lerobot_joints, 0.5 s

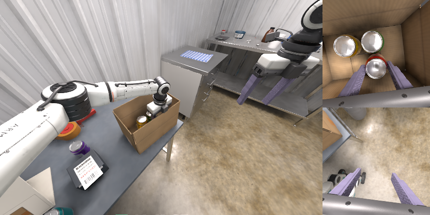R joints 87 59 -63 94 90 -114 35, 461 -359 1083, 0 0 -100, 0 -100 0, 90. L joints 83 3 -100 60 84 -78 101, 545 14 848, 6 5 -100, 67 -74 0, 65. Torso joints 393. Base. Head 0 46. Camera 151 0 1363, 70 0 -72, 0 -100 0
{"right_j1.pos": 87.2, "right_j2.pos": 59.2, "right_j3.pos": -63.3, "right_j4.pos": 94.0, "right_j5.pos": 90.4, "right_j6.pos": -114.3, "right_j7.pos": 34.5, "right_grip.pos": 70, "left_j1.pos": 82.6, "left_j2.pos": 3.0, "left_j3.pos": -100.5, "left_j4.pos": 60.2, "left_j5.pos": 84.3, "left_j6.pos": -77.6, "left_j7.pos": 101.2, "left_grip.pos": 51, "t1.pos": 393.0, "forward.pos": 0.0, "left.pos": 0.0, "turn_left.pos": 0.0, "pan.pos": -0.1, "tilt.pos": 45.7}

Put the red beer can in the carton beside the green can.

{"right_j1.pos": 87.2, "right_j2.pos": 59.2, "right_j3.pos": -63.3, "right_j4.pos": 94.0, "right_j5.pos": 90.4, "right_j6.pos": -114.3, "right_j7.pos": 34.5, "right_grip.pos": 70, "left_j1.pos": 82.6, "left_j2.pos": 2.8, "left_j3.pos": -100.5, "left_j4.pos": 59.9, "left_j5.pos": 84.2, "left_j6.pos": -77.8, "left_j7.pos": 101.2, "left_grip.pos": 62, "t1.pos": 393.0, "forward.pos": 0.0, "left.pos": 0.0, "turn_left.pos": 0.0, "pan.pos": 0.0, "tilt.pos": 45.7}
